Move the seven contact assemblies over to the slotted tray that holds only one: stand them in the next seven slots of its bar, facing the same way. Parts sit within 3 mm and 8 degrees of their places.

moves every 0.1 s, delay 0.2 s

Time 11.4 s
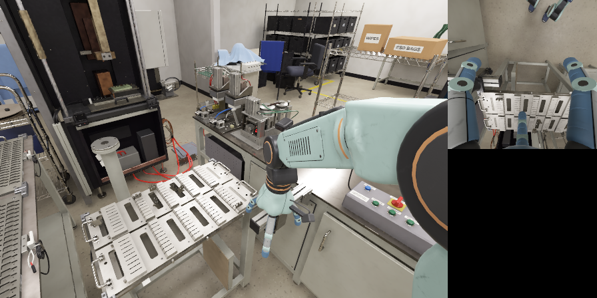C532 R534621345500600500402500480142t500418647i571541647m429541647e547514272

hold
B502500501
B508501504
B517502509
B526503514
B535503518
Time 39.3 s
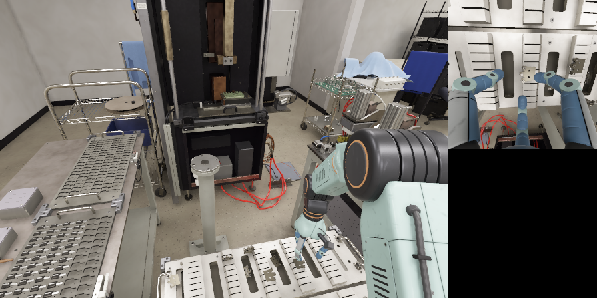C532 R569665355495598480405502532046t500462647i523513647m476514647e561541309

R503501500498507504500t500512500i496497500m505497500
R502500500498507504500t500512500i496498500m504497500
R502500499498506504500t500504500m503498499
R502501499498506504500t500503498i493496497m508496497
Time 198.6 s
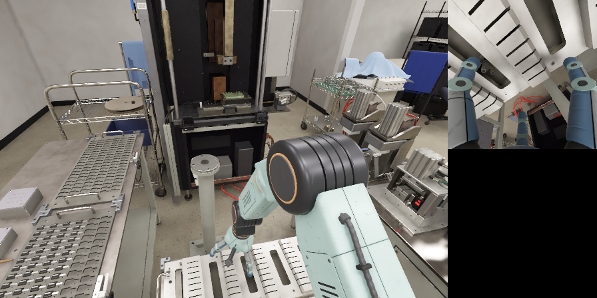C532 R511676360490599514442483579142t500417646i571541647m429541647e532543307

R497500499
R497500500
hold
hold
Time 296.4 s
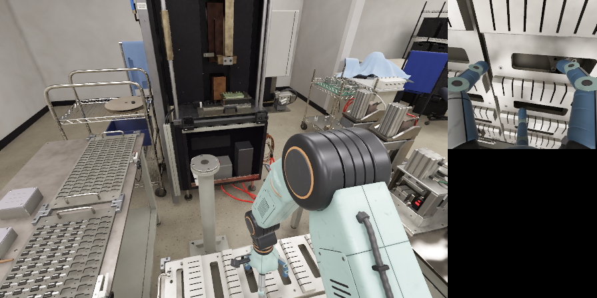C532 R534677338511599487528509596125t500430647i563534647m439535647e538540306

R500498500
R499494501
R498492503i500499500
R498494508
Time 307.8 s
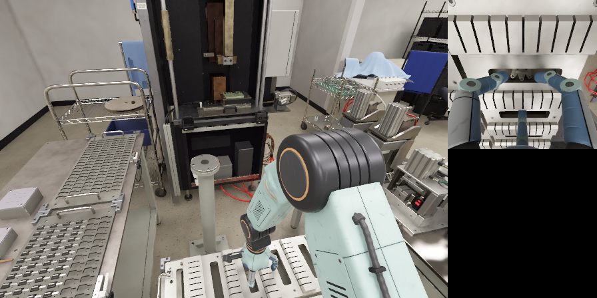C532 R527679345507600503531495595072t500465647i528516647m444532647e534540306

R500502500501499497500
Rt500501500i497499500m501500501
Rm500501501
hold
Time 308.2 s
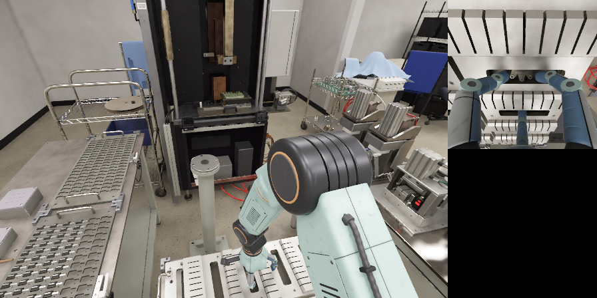C532 R528680345514599504529492595070t500466647i530517646m447530646e532541306

Rt500502500i498499500m501499500
hold
Rm502499500
Rt500501500i499499500m502499500
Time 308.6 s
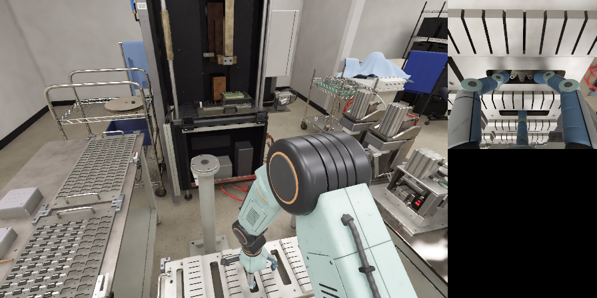C532 R528680345514599504529492595068t500467647i526515646m446531647e532541306

Rt500501500
hold
Rm502499500
R499500500500500499500
R499501500500500498500
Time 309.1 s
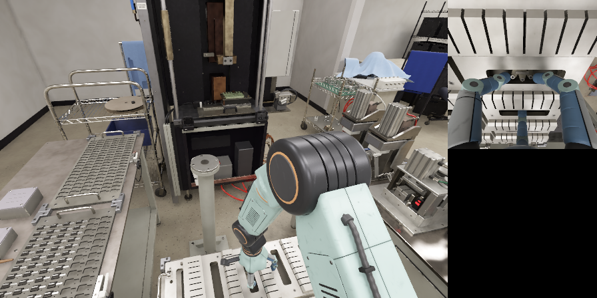C532 R528680345514599504529492595066t500468647i525515646m446531647e532541306

R499502500500500496500
R499502500500500496500
R499502501501500497500
R499501501501500498500
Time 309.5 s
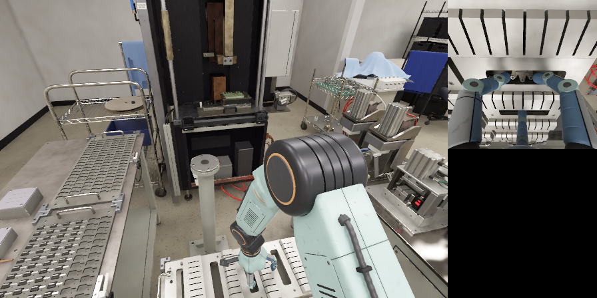C532 R527681345518598504529491595067t500468647i525515647m446531647e530542306

R499501500
Rm503499500
hold
hold
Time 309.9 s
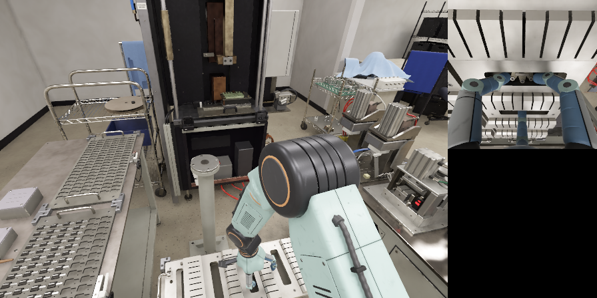C532 R527681345520598505529489595067t500468647i525515647m445531646e530543307

Rt500502499i498498499m505498500
Rm506498501
R499500500m505498501
hold
R498499500500500499500
hold
R498499500500500498500
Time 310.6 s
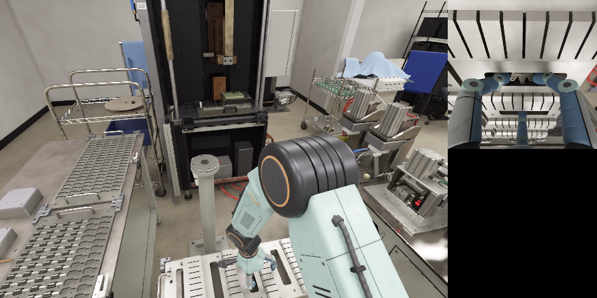C532 R527681345520598505529489595066t500469646i525515646m445531647e529543306

R498498500501500496500
R497497500501499495500
R497497499501499493500
R497498499502500493500
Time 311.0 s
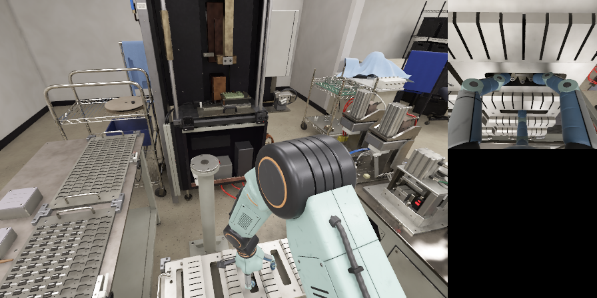C532 R527681345524597505528488595067t500469646i525515646m444532647e527543306

R498498500501500493500
R499499500501500495500
hold
R500500500500500499500
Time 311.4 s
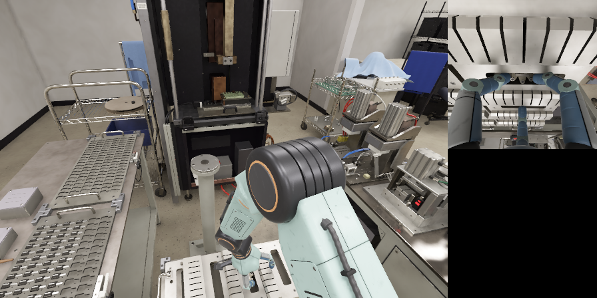C532 R526680345534594508526483595064t500469646i525515646m449530647e524544305

hold
hold
R499499499501500497500t500502500i497498499m502499500
R498498499502500493500t500503500m502498500
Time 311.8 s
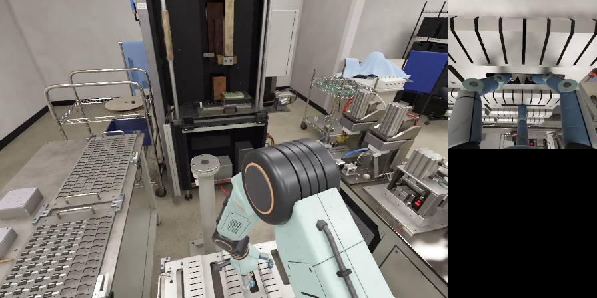C532 R526680345534594508526483595063t500469646i525515646m450529647e524545306

R498497500502500491500i496498499
R498497500502500491500t500504499i496497499m502498500
R498498499502500490500i496496499
R498498499502500489500
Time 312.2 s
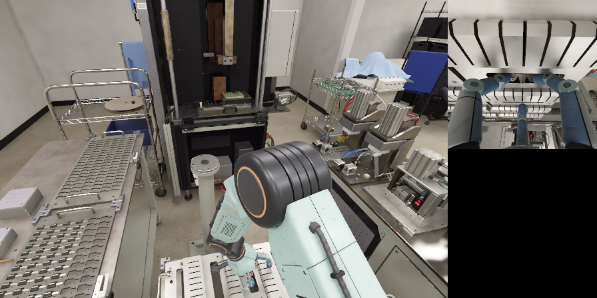C532 R526679345544589510524478594061t500469647i524515646m451528647e519546305

R498498500502500490500
R499498500502500491500
R499497500501500492500
R500497500501500493500
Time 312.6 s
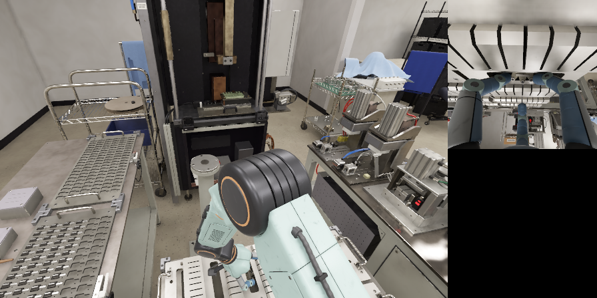C532 R525677345557581513520471594060t500470646i524515646m453527647e514550305

R501497500501500495500
R502497500501500496500
R503496501
R504495501t500504499i497495499m501500500
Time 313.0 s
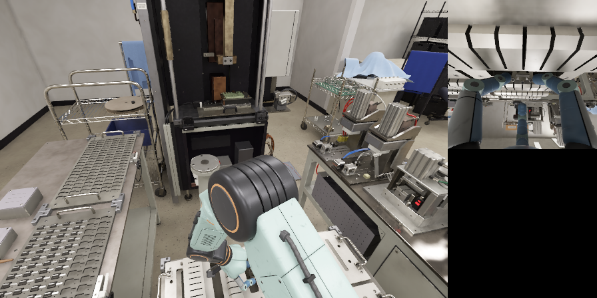C532 R526676345564576514518468593059t500470646i523515646m453527647e511552305

R506494501500500502500
R508492501499500505500
R511491502498500508500
R514491502497500512500
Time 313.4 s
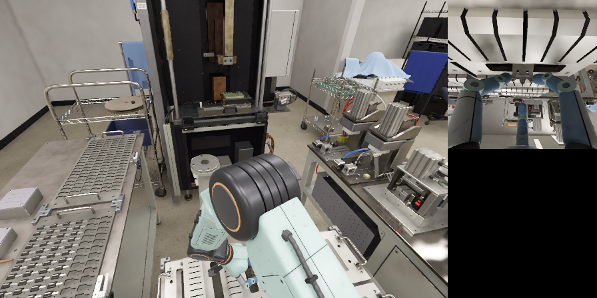C532 R528674345563577514518468593059t500470646i524515647m453527647e515549304

R518493501497500515500
R522495501497500517500
R523499501496501518500
R522501501496501517500
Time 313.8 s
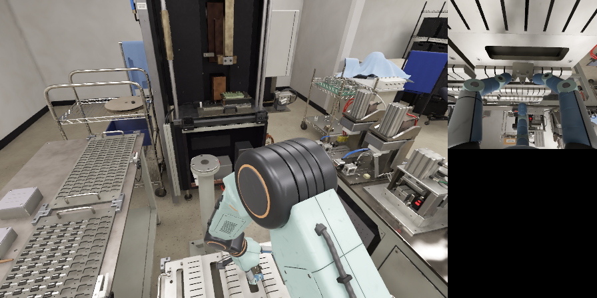C532 R534671346547588511523476594059t500470646i524515647m453527647e527539302

R518503501497500514500t500503500i497499499m502499500
R513504502498500510500t500502501i499501501m503498499
R507503501499500506500t500502501m509494499
R499500500500500500500t500501501m510494499
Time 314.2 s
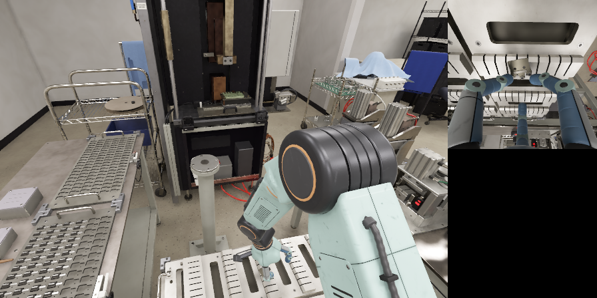C532 R543672346524597505528488595051t500476645i520511645m455526647e538536303

Rm510494500
Rm510494500
Rt500500501m510494500
Rm510494500
